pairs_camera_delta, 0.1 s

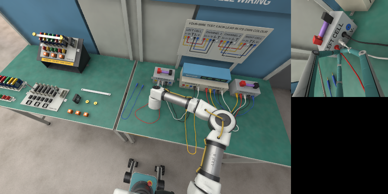R 109 -104 1011, 17 -47 87, -10 87 49, 1, tips 0 -3 196, 7 4 198, -8 4 198. Base. Camera 889, 0 -48 -88

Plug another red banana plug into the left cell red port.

position x=+4 y=-9 z=+3 rotation rx=-0.4 ry=-0.4 rz=+0.2 grip=-1 thumb thumb_x=+0 thumb_y=+5 thumb_z=-1 index index_x=-15 index_y=-9 index_z=-6 middle middle_x=+16 middle_y=-9 middle_z=-6
